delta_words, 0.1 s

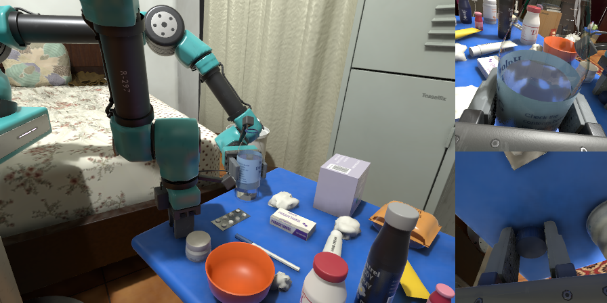R -82 365 472, 0 100 0, 44 0 -90, 30. L 68 296 605, 24 0 -97, -97 0 -24, 59. Camera 1025, 2 38 92, 100 -4 0

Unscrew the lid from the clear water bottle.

R down 2 tipaway 0 close 5 L right 0 close 2
